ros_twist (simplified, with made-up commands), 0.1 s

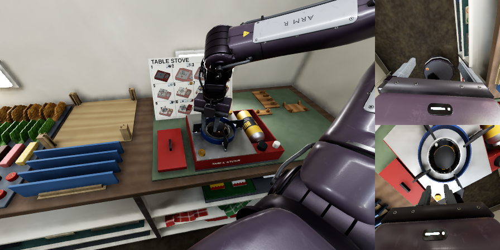R 394 -345 163, -1 0 -100, -83 -56 1, 31. L 354 448 163, 0 0 -100, 71 -71 0, 110. Base. Head -36 43. Camera 121 -48 541, 59 -43 -68, -59 -81 0

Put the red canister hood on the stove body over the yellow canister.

right_twist: {linear: {x: 0.152, y: 0.178, z: -0.053}, angular: {x: -0.02, y: -0.02, z: 0.73}}
right_gripper: {position: 0.031}
left_twist: {linear: {x: 0.000, y: 0.004, z: -0.002}, angular: {x: 0.00, y: 0.00, z: 0.00}}
left_gripper: {position: 0.110}
cmd_vel: {linear: {x: 0.000, y: 0.000}, angular: {z: 0.00}}
head: {pan: 0.00, tilt: 0.00}
